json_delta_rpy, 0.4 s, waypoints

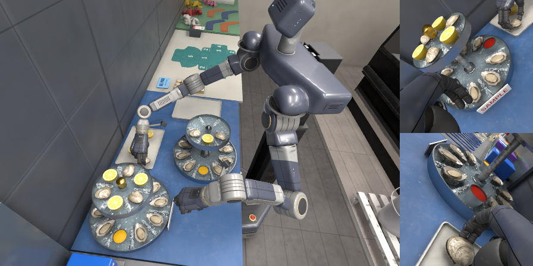R 597 64 26, 3 15 -99, 17 97 15, 37, tips 15 20 124, 24 71 125, 7 72 125, -9 40 61, -21 40 55. L 394 390 186, 0 0 -100, -94 34 0, 43, tips 15 -18 124, 24 -76 125, 6 -76 126, -10 -40 66, -21 -39 59. Base. Camera 442 713 910, -12 -67 -73, -99 10 6

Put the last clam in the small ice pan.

{"right": {"position": {"x": -8.2, "y": -2.0, "z": 43.2}, "rotation": {"roll": -0.1, "pitch": 0.0, "yaw": 2.1}, "grip": 0.23, "thumb": {"thumb_x": 0.8, "thumb_y": 11.1, "thumb_z": -1.9}, "index": {"index_x": -1.2, "index_y": -4.5, "index_z": -0.7}, "middle": {"middle_x": -0.2, "middle_y": -5.2, "middle_z": -1.5}, "ring": {"ring_x": -1.0, "ring_y": 0.0, "ring_z": -3.7}, "little": {"little_x": -0.1, "little_y": 0.0, "little_z": -2.5}}, "left": {"position": {"x": -0.1, "y": 0.0, "z": 0.1}, "thumb": {"thumb_x": 0.1, "thumb_y": -0.7, "thumb_z": 0.0}, "index": {"index_x": 0.0, "index_y": 0.1, "index_z": 0.0}, "middle": {"middle_x": 0.0, "middle_y": 0.2, "middle_z": 0.0}, "ring": {"ring_x": 0.0, "ring_y": -0.1, "ring_z": 0.0}, "little": {"little_x": -0.1, "little_y": -0.1, "little_z": 0.1}}}
